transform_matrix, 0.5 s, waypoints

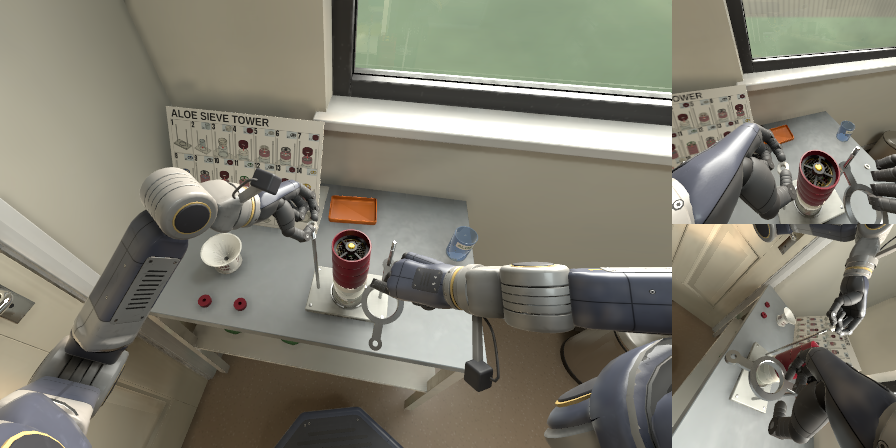R 328 -146 179, 30 -6 -95, 43 90 7, 19, tips 17 23 106, 17 70 108, 6 44 74, -10 40 66, -21 39 59. L 439 1 258, -15 -55 -82, -97 26 0, 4, tips 18 -33 106, 19 -60 108, 7 -44 68, -10 -41 60, -21 -41 54. Base. Head -5 52. Camera 108 -8 683, 62 -5 -78, -9 -100 0
right matrix: -0.854 0.427 0.298 0.328 0.428 0.901 -0.063 -0.146 -0.296 0.073 -0.952 0.179; gripper: 0.019; thumb: 0.017 0.023 0.106; index: 0.017 0.070 0.108; middle: 0.006 0.044 0.074; ring: -0.010 0.040 0.066; little: -0.021 0.039 0.059
left matrix: -0.213 -0.965 -0.151 0.439 -0.791 0.261 -0.554 0.001 0.574 0.001 -0.819 0.258; gripper: 0.004; thumb: 0.018 -0.033 0.106; index: 0.019 -0.060 0.108; middle: 0.007 -0.044 0.068; ring: -0.010 -0.041 0.060; little: -0.021 -0.041 0.054
base: 0.000 0.000 0.000
head: -0.089 0.900

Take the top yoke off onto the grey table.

right matrix: -0.888 0.273 0.370 0.321 0.251 0.962 -0.107 -0.115 -0.385 -0.003 -0.923 0.177; thumb: 0.017 0.024 0.106; index: 0.018 0.071 0.108; middle: 0.006 0.044 0.075; little: -0.021 0.040 0.059
left matrix: -0.213 -0.965 -0.151 0.439 -0.791 0.262 -0.554 0.002 0.574 0.001 -0.819 0.258; gripper: 0.002; thumb: 0.018 -0.034 0.105; index: 0.018 -0.058 0.107; middle: 0.007 -0.044 0.067
